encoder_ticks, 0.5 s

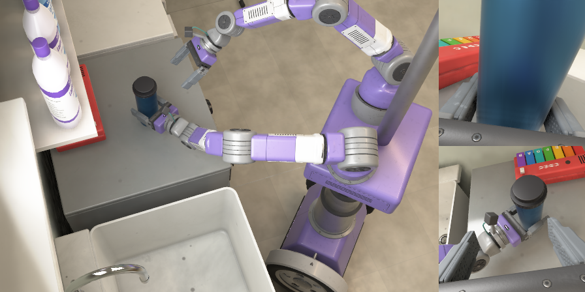R joints -39 51 -28 82 62 28 104, 613 120 1122, 47 56 -68, 74 -67 -5, 94. L joints 25 79 18 71 142 45 -17, 739 173 932, 97 -22 -11, -22 -98 0, 76. Torso joints 308. Camera 58 1038 2525, 21 -45 -87, -90 -44 2
1604,2633,1725,2980,2753,2364,3235,94,2332,2948,2255,2857,3669,2561,1854,76,308

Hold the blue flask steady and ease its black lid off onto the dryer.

1548,2771,1606,2799,2668,2436,3461,94,2369,2921,2244,2969,3671,2637,1819,66,308
